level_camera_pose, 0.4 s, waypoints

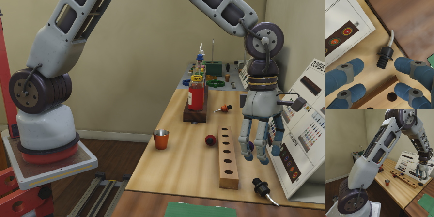R 229 301 580, 7 99 -10, -71 -2 -71, 36, tips 18 -26 146, 18 26 147, -18 27 147, -18 -27 146. Base. Camera 400, 0 31 95, 100 1 0
R557575395507599490429498429036t500500500i500500500m500500500r500500500 B500500500

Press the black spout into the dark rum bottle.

R558579384508600498406507467037r500499500
